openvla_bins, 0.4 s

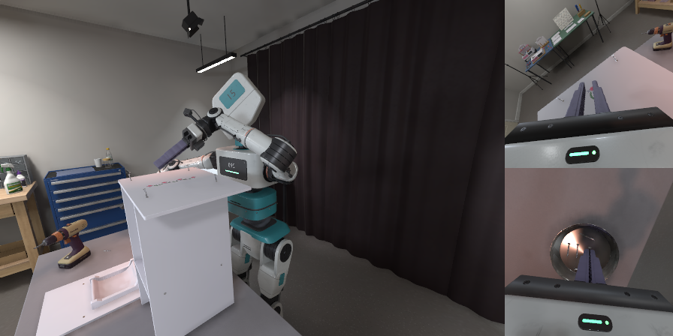R -723 407 1394, 7 97 25, -64 -15 76, 2. L -307 -13 694, -68 66 -31, -27 16 95, 18. Base. Camera 703, -3 -98 -22

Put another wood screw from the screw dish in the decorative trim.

130 78 112 126 130 129 0 128 128 128 128 128 128 37 128 128 128
